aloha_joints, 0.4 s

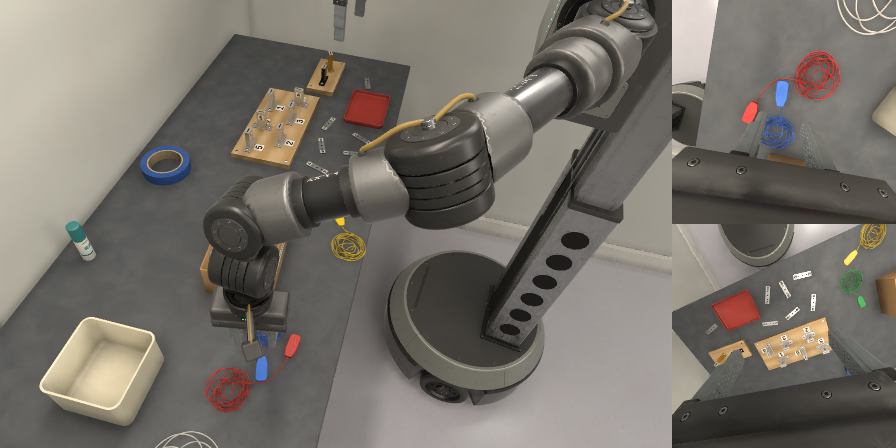R joints 128 -18 -125 76 -50 45 -171, 510 89 332, 0 0 -100, 0 100 0, 110. L joints 91 70 -122 63 -62 14 14, 424 697 82, 0 0 -100, 95 32 0, 44. Torso joints 841. Camera 212 991 790, 20 -62 -76, -93 -37 6
[1.593, 1.221, -2.133, 1.093, -1.085, 0.248, 0.252, 0.40, 2.228, -0.320, -2.179, 1.324, -0.877, 0.791, -2.978, 1.00, 0.841]

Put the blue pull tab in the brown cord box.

[1.492, 1.213, -2.128, 0.988, -1.010, 0.308, 0.287, 0.40, 2.228, -0.320, -2.179, 1.325, -0.877, 0.791, -2.978, 1.00, 0.841]
